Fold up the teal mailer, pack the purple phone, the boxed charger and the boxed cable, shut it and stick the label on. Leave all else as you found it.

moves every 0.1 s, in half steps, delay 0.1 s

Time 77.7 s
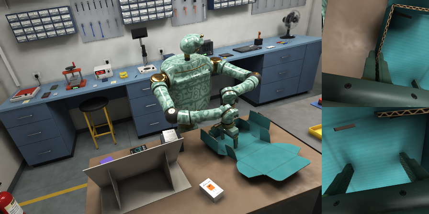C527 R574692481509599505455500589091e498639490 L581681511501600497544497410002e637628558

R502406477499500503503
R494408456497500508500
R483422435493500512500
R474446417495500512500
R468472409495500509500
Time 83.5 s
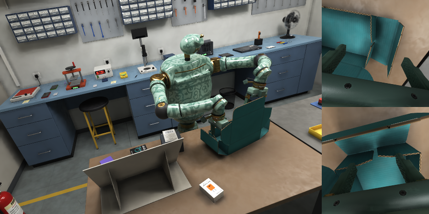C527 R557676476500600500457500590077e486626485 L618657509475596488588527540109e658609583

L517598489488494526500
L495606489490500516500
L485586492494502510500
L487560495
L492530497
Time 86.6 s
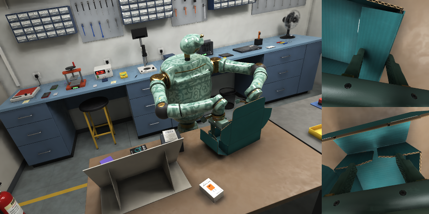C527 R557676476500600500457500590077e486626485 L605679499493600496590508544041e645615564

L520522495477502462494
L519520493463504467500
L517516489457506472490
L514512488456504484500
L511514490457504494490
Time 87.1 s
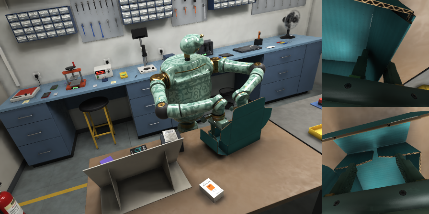C527 R557676476500600500457500590077e486626485 L609684498524594475589489543026e644614563

L510514493466502499486
L506512495479500502500
L504512496489498501500
hold
hold
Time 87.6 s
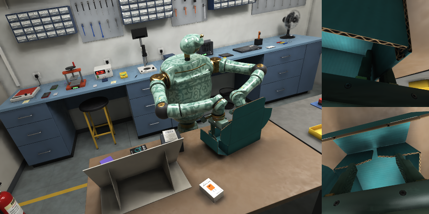C527 R557676476500600500456500590077e486626485 L610685496523583450590501543013e650620570

L504506500504498498497
L504506500504498498497
hold
hold
hold
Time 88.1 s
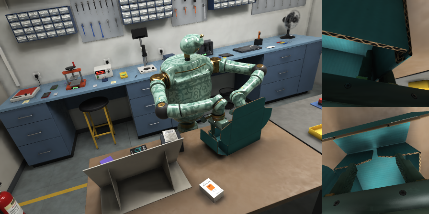C527 R557676476500600500456500590076e486626485 L610686496523583450590501543012e650620570

hold
hold
hold
L505510497503500496500
L507518496505500491500
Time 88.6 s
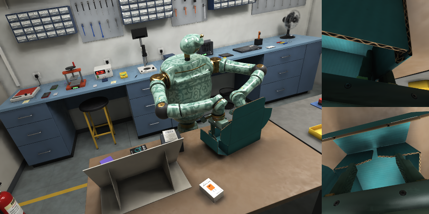C527 R557676476500600500456500590076e486626485 L610686496523583450590501543012e650620570

L510522497507500488500
L508522498508500485500
L509526500510498484500
L508528498509498482500e478500473
L508526498510498479500
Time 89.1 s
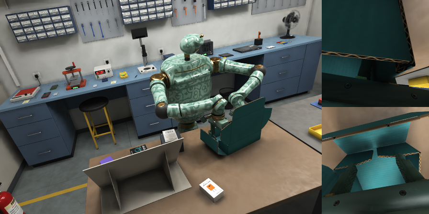C527 R557676476500600500457500590076e486626485 L611687496530583453590491542014e647620567

L508526498511496477500
L509524500511496477500
L509524500510496475504
L511524499511494472500
L508522498511494472500
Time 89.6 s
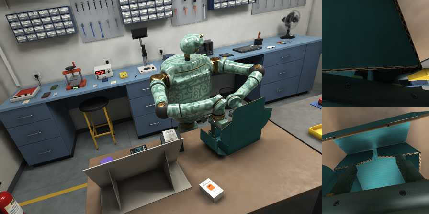C527 R557676476500600500456500590076e486626485 L612688497540582458589477539024e643618562

L508522498507496479500
L505522497504496485500
L505522497
hold
L505522497502496490490
hold
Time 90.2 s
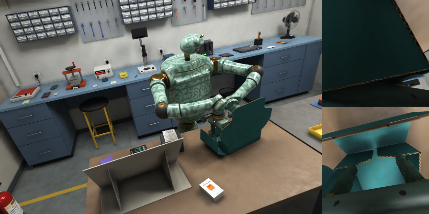C527 R557676476500600500456500590076e486626485 L613688497548579462586467539030e639617559

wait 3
R499488503 L503514496500496496511
R496464506502502499504 L500508496496496502507
R492438506502514499500 L495504494491496513500
R488430508504532498509 L495498494486498525488
R487442506507556496500e483456497 L498496496484500530500
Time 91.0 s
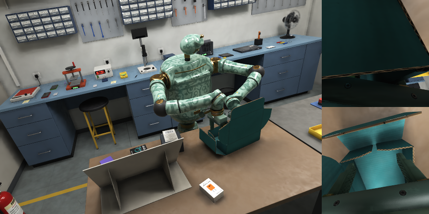C527 R555666477500600501464499593087e484621484 L612688496542581460588475541027e641617560

R485464501510578497507 L497494499484500530490
R484476495512588496500 L496498500487500524482
R484478495512588496507 L495502498492500515500
R484478495512590496500 L499504498496500506500
R484478495511590495507
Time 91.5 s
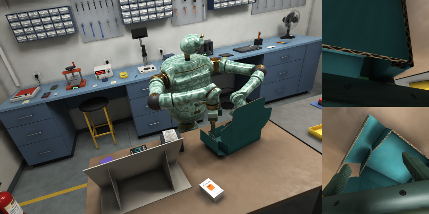C527 R551657477508599508545490589101e476609484 L611687495523583450591501542009e650621570

R484480495511588495500
R484486490513582491500
R483512479521558479500
R485544470525534465500
R493580477521516465500
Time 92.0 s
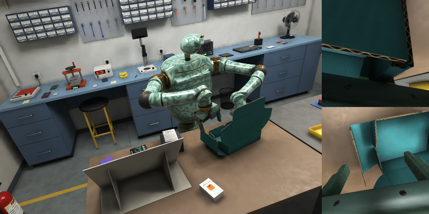C527 R547656473525596513584472546108e466607485 L611687496523583450591500542009e650621570

R505600491515504472500
R513588503508500480500
R509560505503500487500
R504530504
R501510502
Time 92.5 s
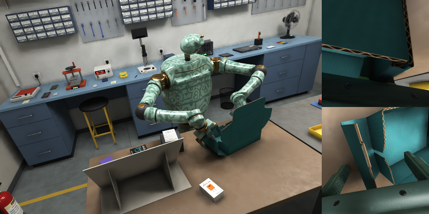C527 R548677471544587521579451538108e458625488 L611687495523583450591500542009e650621570

R501500502500500500500
hold
R501500502
R512502505500498500500
R524498508501498497500
R530478512510498479500
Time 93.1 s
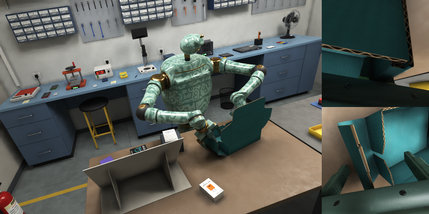C527 R550677472544587522578451538108e459626488 L611687496523583450591500543009e650621570

R530458516520500459500
R525456514523500451500
R521462512523500453492
R519472511523500453500
R515482508521500456480
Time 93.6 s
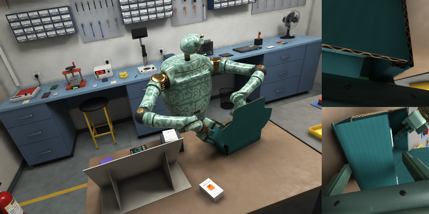C527 R558668475572560535554420526101e455633490 L611687496523583450591500542009e650621570

R506500504514500473500
R498514501505500491481
R496520500497500504500
R498522501492500515500
R508522507479498544500
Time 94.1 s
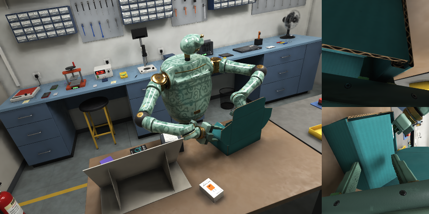C527 R558670476579548539543412521062e454640493 L611687496523583450591500542009e650621570

R516518510468500570500
R514516506466502571500
R508518503470502562494
R503520501473500554500
R503520501474500551494
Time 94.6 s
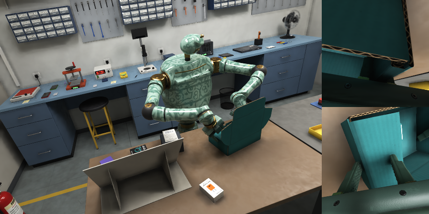C527 R561675477540589520580455539056e467625486 L611688496523583450590500543009e650621570

R500520500476500546500
R497522499480500541491
R495524498482500536500
R495524498481500529494
R493526490470500517500
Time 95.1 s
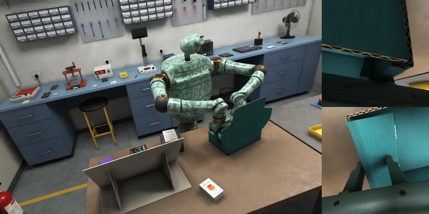C527 R560681476502600500590498544039e486615484 L611688496523583450590500543009e650621570

R493524486459498503493
R494520483453496490494
R496520484454496483490
R499516485461496475500
R500510487469496469479 L500498500500500500516
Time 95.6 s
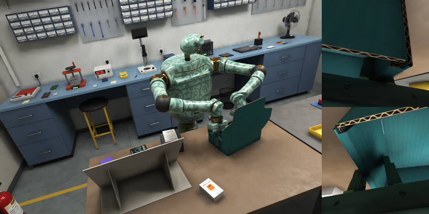C527 R559686472510591460590510543032e485616484 L611687496523583450590501543009e649621570

R499508489480498472500 L503494501
R496510493488500481500 L504490500
R498512496494500492500 L504492498502498499500
hold
L501500497500500500500
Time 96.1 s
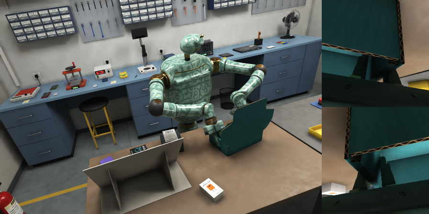C527 R559686471525583451590498544019e477620484 L611686496524584451590500544025e650620570

hold
L500500500
hold
hold
hold
R496504497502502504500
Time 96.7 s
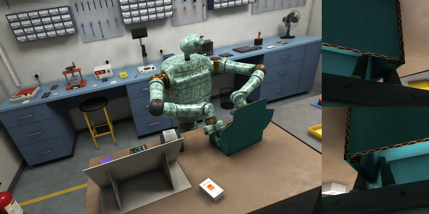C527 R559686471525583450590499544018e478620484 L611686496524584450590500543025e650620570

R496498497502506504500
hold
R499498498499502503490
R498498501
hold
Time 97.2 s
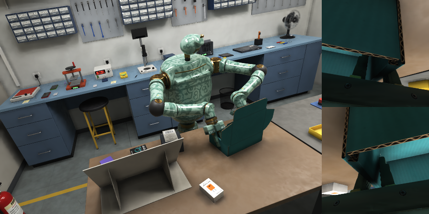C527 R559685470523584451591499541016e478620484 L611686495524584451590500543025e650620570

R500500500
R500500500500500500495
hold
hold
hold
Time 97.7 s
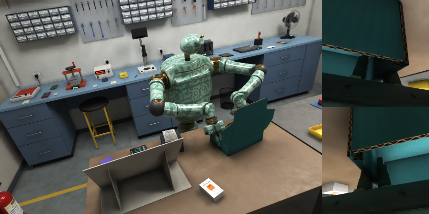C527 R559686470523584451591500541009e478620484 L611686495524584451590500543025e650620570

R498500501
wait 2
R498512496498500505510
R496524493497500508500
R496528493495500512500
R496520496493500512500
R493520499494502514500
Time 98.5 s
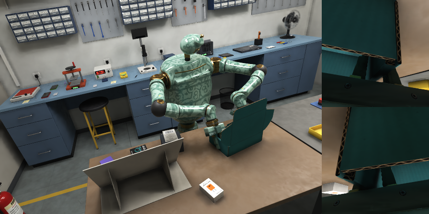C527 R559689469518584448591506541020e481621484 L611686495524584450590500543025e650620570

R492524497493502517490
R492524497492502520500
R492524497490502521495
R491526495489504523500
R491526495488504526500
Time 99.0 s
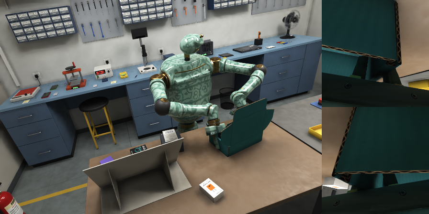C527 R558689469508583444589520542025e487620484 L611686496524584450590500543025e650620570

R491526495486504527497
R491524495486506527500
R491524495488506521500
R492524497488504517500
hold
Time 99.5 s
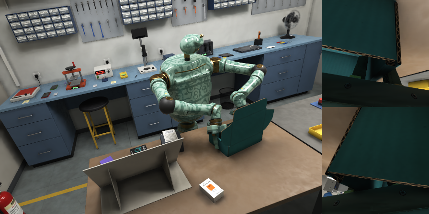C527 R557689469498580440586532541031e492619485 L611686496524584450590500543025e650620570

hold
R497524499493504508506
hold
hold
hold
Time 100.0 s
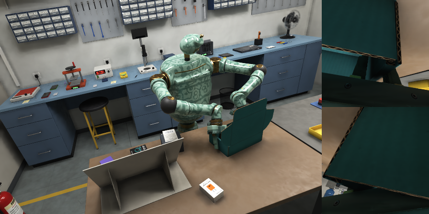C527 R556689468495579439585536539032e494619485 L611686496524584450590500543025e650620570

hold
hold
R503522501496502502510
R504524503496502502505
hold
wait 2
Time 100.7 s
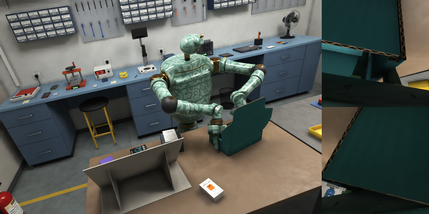C527 R557690469494578438584537539036e495619486 L611686496524584450590500543025e650620570

R503514501500502496507 L501500488506504499520
R503504501504502489511 L498496479513508498534
R504494503510502479500 L487482482513506505500
R506480504517502471515 L478470491512500512500
R514466511524502472500 L481476498507500510500
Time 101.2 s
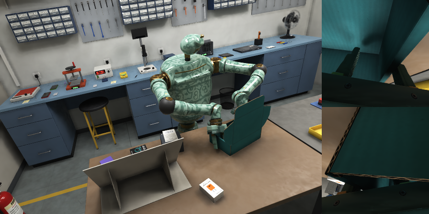C527 R557689469501583444588526539059e492619485 L610684492520588456592499540059e648618568

R525464519526500476500
R521478514517500485500
hold
R500500500
L498500501
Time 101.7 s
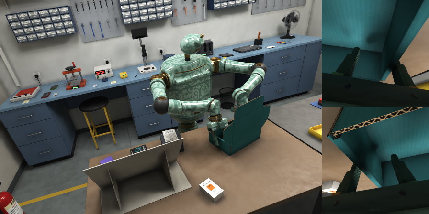C527 R561683472513589456591507541060e485617484 L608682492518589458592500540059e647616567

hold
hold
R501478502 L500490500
R496454502 L500478500
R484432499 L501462502
R465424497 L499452503
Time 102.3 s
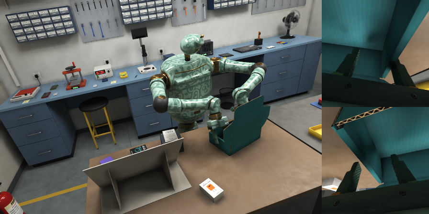C527 R561678471513589456591507541060e484614484 L608679492518589458592500540059e647615567

R428446495501500502500 L499448503
R395478492501500502503 L500450504
R378496489504500503500 L505460515503498501500
R374500489508498503505 L512474530505498502500
R373502492512496505500 L522484540505498502500
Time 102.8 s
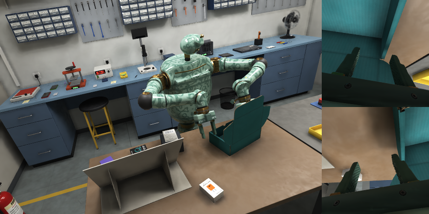C527 R540667469513589457591507541063e462608486 L609667494518589459592500540059e648607569

R374504493512496507504 L523490547505498502497
R371504492514496506500 L525492550505498502500
R371502492514496506505 L525494550506500504500
R371502492514496506500 L525494550506500504500
R374502493514496506504 L524492548506498504500
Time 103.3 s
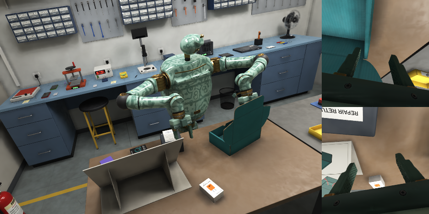C527 R506667467511594468589506546077e430611501 L615664506516592463591500541056e655605579

R371502492514494506500 L524494548508498503500
R371502492512494507505 L522494549507498501500
R372502494512496507500 L523494551505498502500
R372500494514496506504 L525492550506498504497
R373500492514496506500 L525492550506498504500
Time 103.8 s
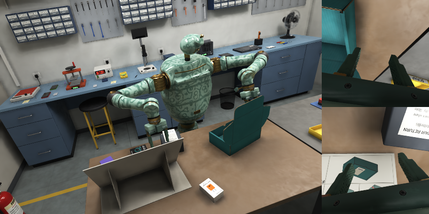C527 R472667465507598480586504551086e412614522 L621662519515594468591500542056e661604592

R373500492512496507505 L524492548506498504500
R373500492512496507500 L524494548505498502500
R371500492514494506504 L524494548507498501500
R371502492514494506500 L525492550508500503500
R376506492512496507500 L525492550506500504497
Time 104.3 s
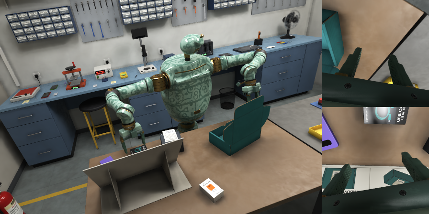C527 R438667462504600493583501556099e407614532 L628660533513596473590500544053e664604606

R386516492507498505500 L525492550506498504500
R398530493504498504500 L524494548506498504500
R409542492 L524494548505498502500
R418548492 L523492547505498502500
R437540494 L519494538505498502500
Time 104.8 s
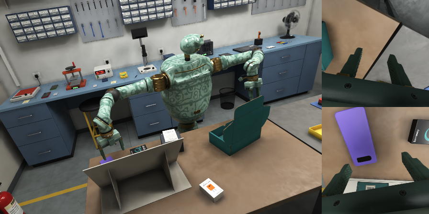C527 R409673460501600500581499558099e407614532 L635658546510597478589501545050e665606621

R458526496 L511496526
R479514497 L506498513503500501500
Re501518497
hold
hold
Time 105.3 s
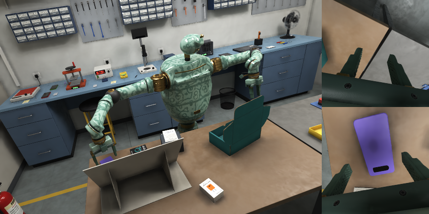C527 R399679459500600500581500558099e408615530 L638657552509598481589501545050e664607628

hold
hold
R499514503
R501530506500502500500
R502544508
R501548506
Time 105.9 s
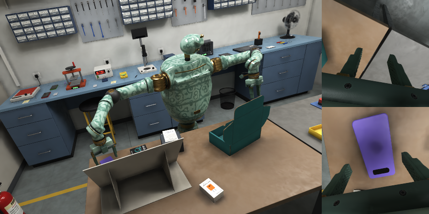C527 R399682460500600500582500558099e408615530 L638657552509598481589501545050e664607628

R500540504
R498528501
R500522500
R500520500
R500512500
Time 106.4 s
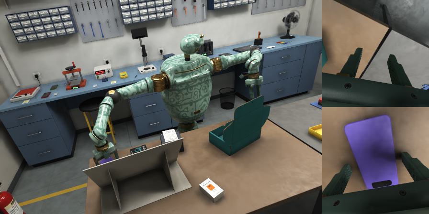C527 R399692460500600500582500557099e409615529 L638657552509598481589501545050e664607628

hold
hold
R500500500500500500496
R500496500
R501496502500500500496
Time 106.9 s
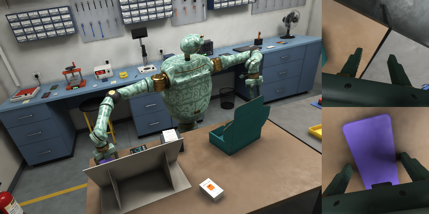C527 R399693460500600500582500557095e409616528 L638658552509598481589501545050e664607628

R499496503
R498498501500500500496
R500498500
R500500500500500500496
R500498500
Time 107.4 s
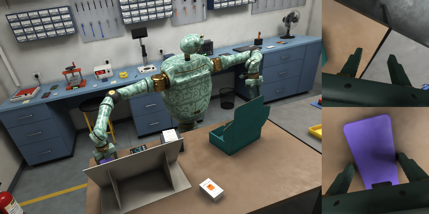C527 R399693460500600500582500557083e409615528 L638657552509598481589501545050e664607628

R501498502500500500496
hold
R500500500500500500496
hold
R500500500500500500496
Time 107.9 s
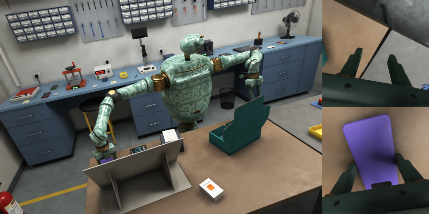C527 R399692460500600500582500557075e409615528 L638657552509598481589501545050e664607628

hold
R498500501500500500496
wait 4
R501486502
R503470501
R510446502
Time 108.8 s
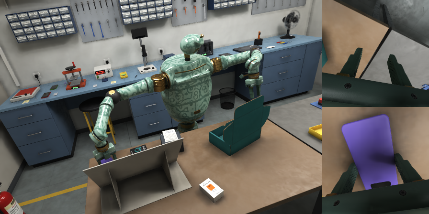C527 R399692460500600500582500557072e409615529 L638657552509598481589501545050e664607628

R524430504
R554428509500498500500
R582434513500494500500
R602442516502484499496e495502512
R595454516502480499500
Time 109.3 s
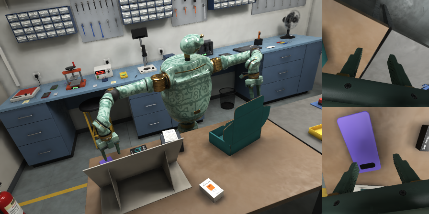C527 R410675462499600499581501559068e406613534 L638657552509598481589500545050e664607628

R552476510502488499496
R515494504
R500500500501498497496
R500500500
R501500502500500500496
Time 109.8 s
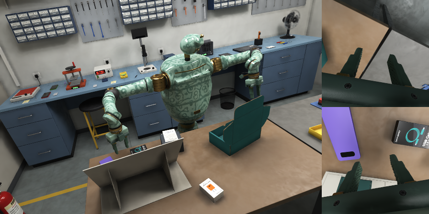C527 R422669464500600500575500566056e406614534 L638657552509598481589501545050e664607628

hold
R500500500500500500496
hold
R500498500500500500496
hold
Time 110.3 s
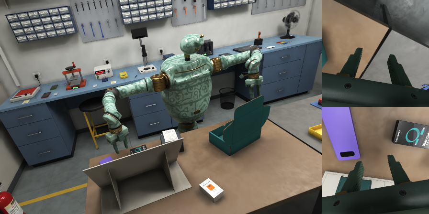C527 R422669464500600500575500566048e406614534 L638657552509598481589501545050e664607628

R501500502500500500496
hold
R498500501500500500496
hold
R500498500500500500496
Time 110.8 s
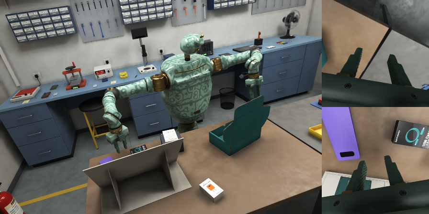C527 R422669464500600500575500566036e406614534 L638657552509598481589501545050e664607628

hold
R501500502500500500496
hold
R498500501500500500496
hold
